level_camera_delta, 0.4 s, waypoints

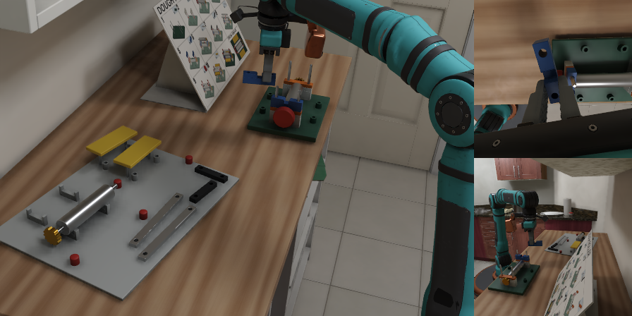R 110 643 1347, 0 100 0, 7 0 100, 16. Camera 807, 3 55 84, 100 -6 0

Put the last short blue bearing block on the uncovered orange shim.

R603497647500522500484
